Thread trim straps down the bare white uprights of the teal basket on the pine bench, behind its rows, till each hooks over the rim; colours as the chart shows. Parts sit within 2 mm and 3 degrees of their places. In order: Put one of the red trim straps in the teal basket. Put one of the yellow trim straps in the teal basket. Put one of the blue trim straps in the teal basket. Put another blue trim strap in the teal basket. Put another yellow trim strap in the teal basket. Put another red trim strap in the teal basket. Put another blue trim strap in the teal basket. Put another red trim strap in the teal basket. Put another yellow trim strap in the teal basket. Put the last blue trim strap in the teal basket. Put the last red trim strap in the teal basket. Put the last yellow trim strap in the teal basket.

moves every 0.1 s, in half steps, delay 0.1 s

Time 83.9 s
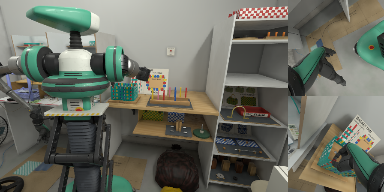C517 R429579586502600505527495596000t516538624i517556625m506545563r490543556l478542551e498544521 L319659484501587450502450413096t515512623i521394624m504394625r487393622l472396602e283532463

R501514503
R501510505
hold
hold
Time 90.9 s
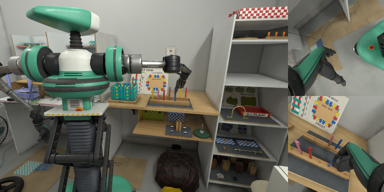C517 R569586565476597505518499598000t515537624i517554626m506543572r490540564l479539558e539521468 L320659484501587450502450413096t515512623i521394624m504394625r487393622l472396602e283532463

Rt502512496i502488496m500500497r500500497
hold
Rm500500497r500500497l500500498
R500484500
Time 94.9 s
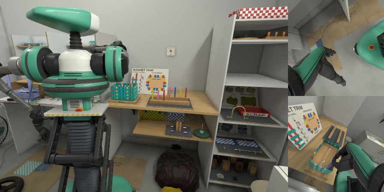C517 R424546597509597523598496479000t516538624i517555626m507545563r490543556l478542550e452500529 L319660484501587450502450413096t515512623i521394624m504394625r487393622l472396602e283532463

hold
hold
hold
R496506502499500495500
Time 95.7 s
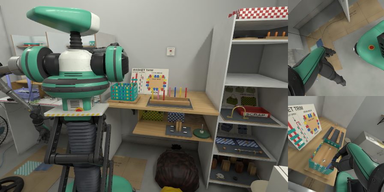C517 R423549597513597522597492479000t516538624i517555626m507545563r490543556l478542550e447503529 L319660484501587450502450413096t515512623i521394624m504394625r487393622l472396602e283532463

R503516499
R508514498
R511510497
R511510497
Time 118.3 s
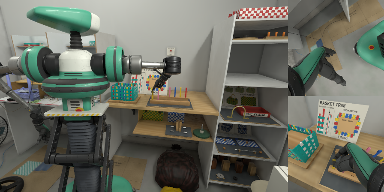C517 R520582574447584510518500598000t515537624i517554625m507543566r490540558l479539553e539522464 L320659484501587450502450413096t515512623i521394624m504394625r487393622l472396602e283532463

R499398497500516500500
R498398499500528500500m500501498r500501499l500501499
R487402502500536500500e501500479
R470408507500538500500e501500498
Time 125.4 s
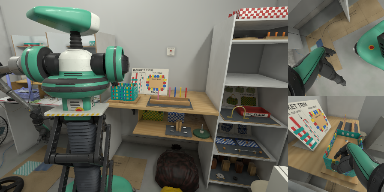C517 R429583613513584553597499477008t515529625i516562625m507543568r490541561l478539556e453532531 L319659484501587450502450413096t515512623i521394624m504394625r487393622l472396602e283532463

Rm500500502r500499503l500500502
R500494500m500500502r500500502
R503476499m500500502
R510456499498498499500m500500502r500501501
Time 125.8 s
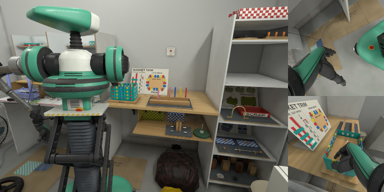C517 R429583613513584553597499477006t515531625i516562625m507543571r490539564l478539559e453532531 L319659484501587450502450413096t515512623i521394624m504394625r487393622l472396602e283532463

R538448495493488496500m499500502r500501501
R568454492488478493500
R595472490483472490500m500501502e621474501
R607490490481468489500e624476488
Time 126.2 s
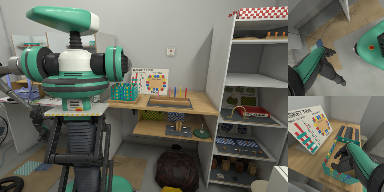C517 R436573612511586550599496486006t515531625i516562625m506543573r490540566l478539559e466527533 L319660484501587450502450413096t515512623i521394624m504394625r487393622l472396602e283532463

R609498489481468489500m500501501e615482480
R608498488482470487500e606484471
R606498487482470487500e599484464
R606498487481468489500e593484458
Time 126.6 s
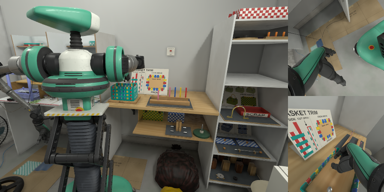C517 R459572609508591540599486511007t515531625i516562625m506544574r490540566l478539559e491523529 L320659484501587450502450413096t515512623i521394624m504394625r487393622l472396602e283532463

R607498490481468489500e588484450
R608500488481470489500e578486449
R605498489483470490500e574488444
R605498489484470488500e565488443
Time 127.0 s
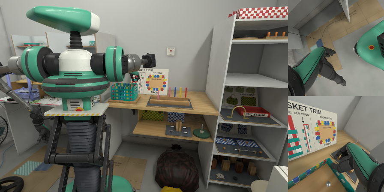C517 R482572606508595529592481535007t515531625i516562625m506544574r490540566l478539559e510520519 L320659484501587450502450413096t515512623i521394624m504394625r487393622l472396602e283532464

R605500489482470487500
R607496490482468487500
R608500488481468489500
R606498487483470490500
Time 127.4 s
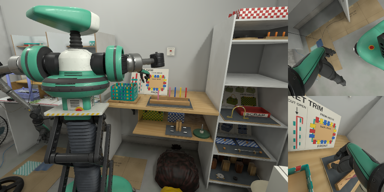C517 R505572603512598518579480558007t515531625i516562625m506544574r490540566l478539559e523518506 L319659484501587450502450413096t515512623i521394624m504394625r487393622l472396602e283531464

R605498489484470488500
R605500489484468488500
R605500489484468488500
R606500487481468489500
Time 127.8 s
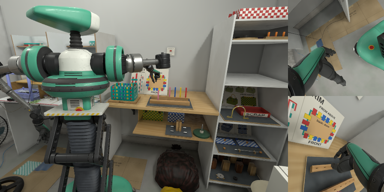C517 R528572601517598508561483577007t515531625i516562625m506544574r490540566l478539559e530518495 L320659484501587450502450413096t515512623i521394624m504394625r487393622l472396602e283532464

R606500487481468489500e512494477
R605500489484470488500
R603500488484470488500
R602502487482468487500
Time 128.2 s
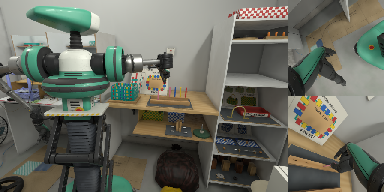C517 R552572598524597500541490591007t515531625i516562625m506544574r490540566l478539559e532518491 L320660484501587450502450413096t515512623i521394624m504394625r487393622l472396602e283532464

R591512489486472489500
R572522492487476490500
R544528494492484493500
R521526496
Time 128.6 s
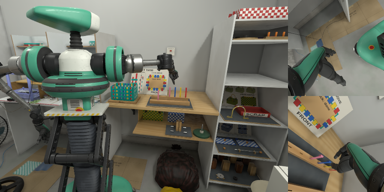C517 R571575595532595494521499598007t515531625i516562625m506544574r490540566l478539559e531519493 L320659484501587450502450413096t515512623i521394624m504394625r487393622l472396602e283532463

R507516500
hold
hold
hold
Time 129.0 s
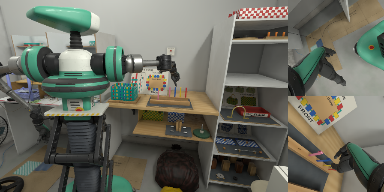C517 R574579595533594494518500598007t515531625i516562625m506544574r490540566l478539559e531521494 L320659484501587450502450413096t515512623i521394624m504394625r487393622l472396602e283532463

R498500499498500499500
hold
R500498500
hold
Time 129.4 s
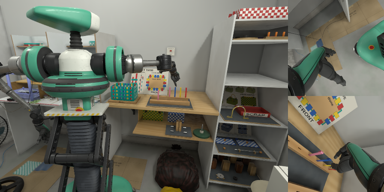C517 R574579594534594494518500598007t515531625i516562625m506544574r490540566l478539559e531520494 L319659484501587450502450413096t515512623i521394624m504394625r487393622l472396602e283532463

R500500500
R496508502
R494518506
R497526505
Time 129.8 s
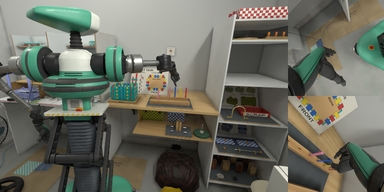C517 R573580595533594494518500598007t515531625i516562625m506544574r490540566l478539559e531521494 L319659484501587450502450413096t515512623i521394624m504394625r487393622l472396602e283532464

R499528502
R500522500
R500514500
R500506500
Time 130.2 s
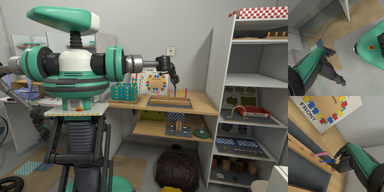C517 R573585595533594493518500598007t515531625i516562625m506544574r490540566l478539559e530522495 L320659484501587450502450413096t515512623i521394624m504394625r487393622l472396602e283532464

hold
hold
Rt500504500i500498500
Rt500506500i500496500
Ri500495500
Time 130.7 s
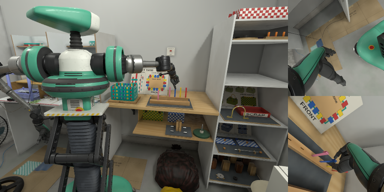C517 R573585595533594494518500598006t515532625i516562625m506544574r490540566l478539559e530523496 L319659484501587450502450413096t515512623i521394624m504394625r487393622l472396602e283532463

Rt500506500i500495500
Rt500505500i501495500
hold
Rt501504498i501495498m500500499
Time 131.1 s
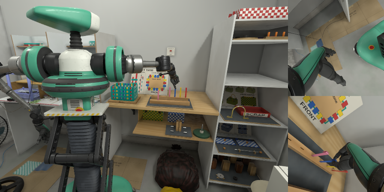C517 R573585595533594494518500598000t515538625i516557626m506544574r490540566l478539559e530523496 L319659484501587450502450413096t515512623i521394624m504394625r487393622l472396602e283532463

Rt501508496i501491496m500500497r500500498l501501498
Rt501512495i501489495r500500497
Rm500500497l501501497
Rm500500497r500500497
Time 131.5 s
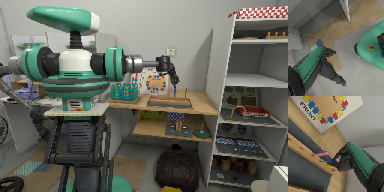C517 R573585595533594494518500598000t515538624i516556625m506544572r490540563l479540557e530523496 L320659484501587450502450413096t515512623i521394624m504394625r487393622l472396602e283532463

Rm500500497r500500497l500500498
Rm500500497l500500498
R500496500m500500497r500500497l500500498
R500472500
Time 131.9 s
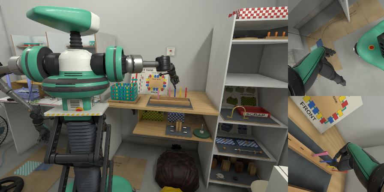C517 R573585595533594494518500598000t515538624i516556625m506544568r490540561l479540555e530523496 L319659484501587450502450413096t515512623i521394624m504394625r487393622l472396602e283532463

R500442500m500500497r500501497l500501498e504474493
R498414499502494501500e508472486
R498398499502486501500e508474486
R496398495500476500500m500501497r500501499l500501498
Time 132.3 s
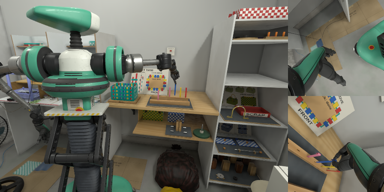C517 R573572595533594495515499599000t515538624i516556625m506544565r490541558l478541553e531519494 L319660484501587450502450413096t515512623i521394624m504394625r487393622l472396602e283532464

R489398496500466500500
R472408492499462502500
R450418493501462503500t502511496r499501499
R426440491502462501500
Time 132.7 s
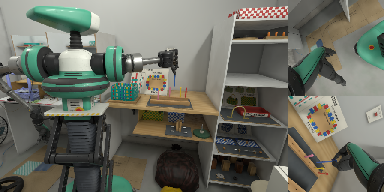C517 R569551595533594504490499599000t515539624i516556625m506545563r490542557l478542551e533515490 L320659484501587450502450413096t515512623i521394624m504394625r487393622l472396602e283532464

R408462489502462501500
R402482488501462503500
R400496488501460503500
R397502489501460503500
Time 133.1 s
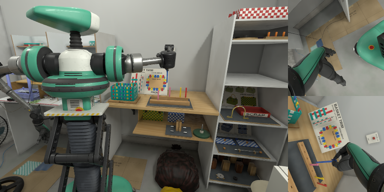C517 R549543593530594515462498593000t515539624i516556625m506545563r490542556l478542551e535514484 L319660484501587450502450413096t515512623i521394624m504394625r487393622l472396602e283532464

R397502489501462503500
R396502486501462503500
R398504487500462504500
R398504487500460504500e498494503 Le500502500
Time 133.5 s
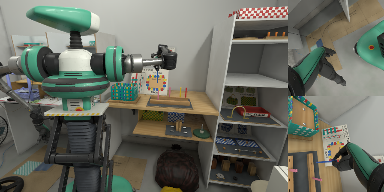C517 R530543591525594523440496580000t515539624i516556625m506545563r490542556l478542551e536516481 L320659484501587450502450413096t515512623i521394624m504394625r487393622l472396602e283532464

R398502487501460503500
R400500488501462503500
R400502488499462502500
R400502488501462503500
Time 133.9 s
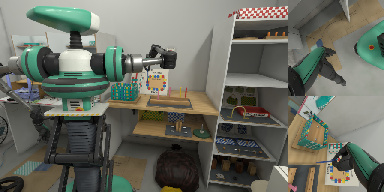C517 R508543589516594530420495559000t515539624i516556625m506545563r490542556l478542551e536515482 L319659484501587450502450413096t515512623i521394624m504394625r487393622l472396602e283532464

R401502489501462503500
R410506490501464503500
R424510491501470503500e492492525
R448516494499480502500
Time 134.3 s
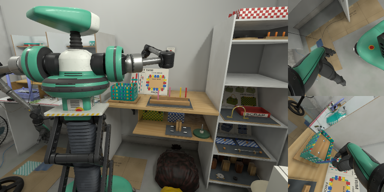C517 R484545586506594534405494532000t515539624i516556625m506545563r490542556l478542551e534515487 L319659484501587450502450413096t515512623i521394624m504394625r487393622l472396602e283532463

R470518496500490500500
R488514497
hold
hold
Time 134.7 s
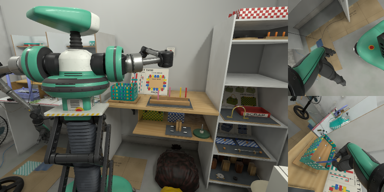C517 R478548586503594534403494525000t515539624i516556625m506545563r490542556l478542551e533514490 L319659484501587450502450413096t515512623i521394624m504394625r487393622l472396602e283532464

hold
hold
R505500503500498500500
R510502506501498498500
R506506506
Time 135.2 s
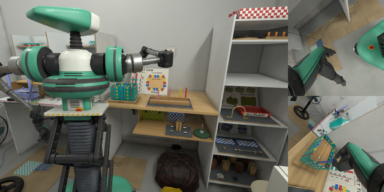C517 R479548586503594534403494525000t515539624i516556625m506545563r490542556l478542551e533514490 L319659484501587450502450413096t515512623i521394624m504394625r487393622l472396602e283532463

R501508503
R500512500
R498516499
R495516501
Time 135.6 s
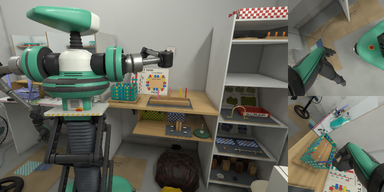C517 R480550587504594534403495525000t515539624i516556625m506545563r490542556l478542551e532515490 L319659484501587450502450413096t515512623i521394624m504394625r487393622l472396602e283532463

R489512503
R489510503
R490510501
R496516500
